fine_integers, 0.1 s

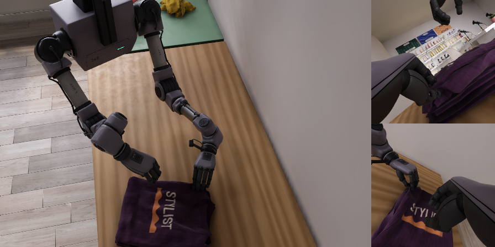R 617 -160 204, 10 8 -99, 76 64 12, 24, tips 15 27 124, 22 66 125, 5 66 125, -13 66 122, -32 67 109. L 689 0 68, 44 -56 -70, -44 55 -71, 4, tips 14 -33 125, 21 -53 126, 5 -52 127, -11 -49 123, -28 -49 109. Base. Camera 1327 -516 1370, -53 39 -75, 60 80 0
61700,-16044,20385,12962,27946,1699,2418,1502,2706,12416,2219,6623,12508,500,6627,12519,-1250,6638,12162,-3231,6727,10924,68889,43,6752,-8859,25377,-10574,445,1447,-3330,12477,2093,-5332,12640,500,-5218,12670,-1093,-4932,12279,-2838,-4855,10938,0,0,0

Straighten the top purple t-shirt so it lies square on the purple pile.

61696,-16075,20385,12962,27945,1698,2418,1497,2722,12414,2223,6677,12505,500,6674,12521,-1233,6612,12185,-3205,6737,10921,68878,41,6731,-8860,25356,-10608,0,1547,-3830,12277,2093,-5632,12539,500,-5918,12570,-1193,-6232,12379,-3137,-6455,11138,-6,-15,0
